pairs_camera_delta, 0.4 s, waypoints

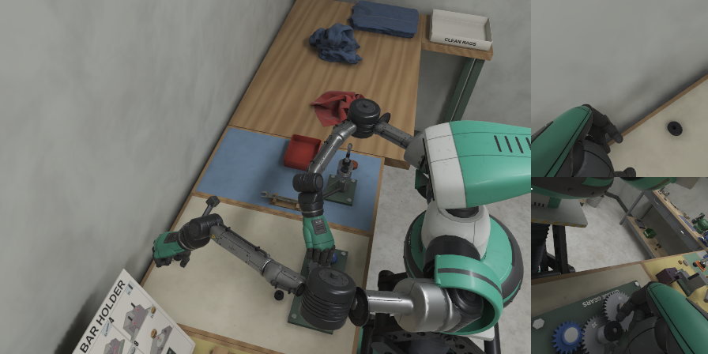R 152 221 1319, -4 72 70, 32 67 -67, 18, tips 15 24 124, 15 70 125, 6 43 74, -10 40 66, -21 39 60. L -242 220 1254, -5 72 70, 97 21 -15, 22, tips 15 -21 124, 15 -73 125, 6 -43 74, -10 -41 65, -21 -39 59. Base. Camera 1142, 4 -72 -70

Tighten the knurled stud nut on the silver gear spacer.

R: position x=+0 y=+0 z=+1 rotation rx=+0.2 ry=-0.6 rz=-0.5 grip=-3 thumb thumb_x=+0 thumb_y=+3 thumb_z=+0 index index_x=+0 index_y=-4 index_z=+0 middle middle_x=+0 middle_y=+0 middle_z=+0 little little_x=+0 little_y=+0 little_z=+0 | L: position x=+1 y=-1 z=+0 grip=+1 thumb thumb_x=+0 thumb_y=+0 thumb_z=+0 index index_x=+0 index_y=+0 index_z=+0 middle middle_x=+0 middle_y=+0 middle_z=+0 ring ring_x=+0 ring_y=+0 ring_z=-1 little little_x=-1 little_y=+0 little_z=+0 | base forward=+0 left=+0 turn_left=+0.0
